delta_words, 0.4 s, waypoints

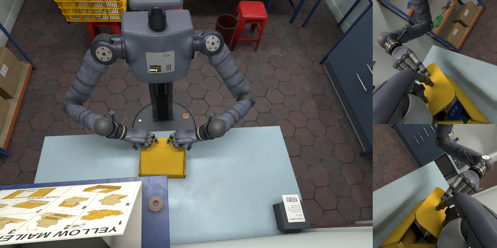R -128 932 366, 27 93 -24, 94 -21 26, 59, tips 15 -3 124, 15 98 125, 6 43 74, -10 40 66, -21 38 59. L 21 931 366, -27 93 -25, 95 21 -24, 58, tips 15 3 124, 15 -98 125, 7 -43 73, -10 -40 66, -21 -39 59. Base. Camera 1071, 5 89 46, 100 -6 0

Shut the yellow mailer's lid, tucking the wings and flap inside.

R left 8 up 44 near 42 tipaway 12 cw 7 tipright 11 close 1t500501500i500499500m500500499l500500499 L right 3 up 47 near 16 tipaway 8 ccw 13 tipleft 6 open 1t500501500i500501500m500500501r500500501l500500501 B500500500
